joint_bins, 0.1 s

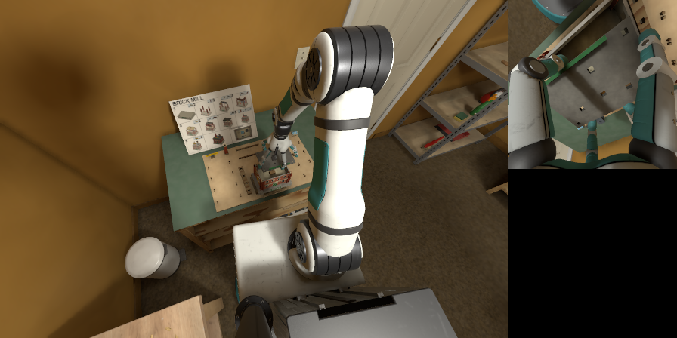R joints 2 29 120 0 30 -12, 508 -13 165, 1 0 -100, 98 18 1, 116, tips 0 -68 147, 97 -32 141, 38 53 147, -39 52 147, -89 -29 145. Torso joints 830. Base. Camera 9 176 920, 50 -8 -86, -16 -99 0

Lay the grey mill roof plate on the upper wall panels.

126 126 134 128 123 130 163 128 128 128 128 128 128 128 128 128 128 128 128 128 128 128 128 128 128 128
